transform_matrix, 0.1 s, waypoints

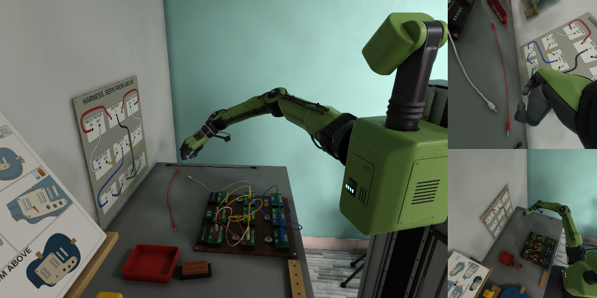R 474 -656 894, 44 -27 -86, 74 65 17, 10, tips 17 30 106, 18 65 107, 6 44 74, -10 40 66. Base. Camera 546 500 1412, -19 -91 -38, -98 21 -2
matrix: -0.511 0.741 0.435 0.474 0.709 0.650 -0.274 -0.656 -0.486 0.168 -0.858 0.894; gripper: 0.010; thumb: 0.017 0.030 0.106; index: 0.018 0.065 0.107; middle: 0.006 0.044 0.074; ring: -0.010 0.040 0.066
base: 0.000 0.000 0.000

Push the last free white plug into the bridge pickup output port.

matrix: -0.420 0.769 0.481 0.475 0.661 0.623 -0.419 -0.660 -0.622 0.142 -0.770 0.852; gripper: 0.011; middle: 0.006 0.044 0.073
